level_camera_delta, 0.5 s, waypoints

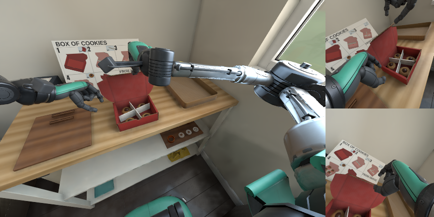R -105 180 401, -35 76 55, -23 -64 74, 18, tips 15 24 124, 15 70 126, 6 43 73, -10 39 64, -21 39 59. L -242 301 313, 35 93 13, -17 20 -96, 18, tips 15 -24 124, 16 -70 126, 6 -43 72, -10 -41 65, -22 -40 58. Base. Camera 430, 4 71 71, 100 -5 0

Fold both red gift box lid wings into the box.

R567511571444497523501t500500500i500499500m500500501r500501501l500500500 L462463527493445468499t500500500i500500500m500500501r500501500l501500501 B500500500
